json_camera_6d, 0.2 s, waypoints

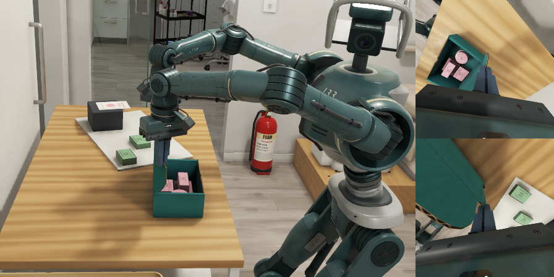R -142 -40 1548, -7 91 41, -94 -20 28, 2. L -116 56 1322, -8 90 42, -85 16 -51, 2. Base. Camera 1639, 8 -91 -40
{"right": {"position": [-0.142, -0.040, 1.548], "rotation": [-0.335, 0.362, -0.870, -0.939, -0.200, 0.279], "gripper": 0.002}, "left": {"position": [-0.116, 0.056, 1.322], "rotation": [0.526, 0.397, -0.752, -0.846, 0.156, -0.509], "gripper": 0.002}, "base": [0.000, 0.000, 0.000]}

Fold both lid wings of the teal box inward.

{"right": {"position": [-0.133, -0.037, 1.544], "rotation": [-0.598, 0.286, -0.749, -0.798, -0.298, 0.524], "gripper": 0.004}, "left": {"position": [-0.110, 0.054, 1.329], "rotation": [0.757, 0.328, -0.565, -0.649, 0.275, -0.709], "gripper": 0.004}, "base": [0.000, 0.001, 0.000]}
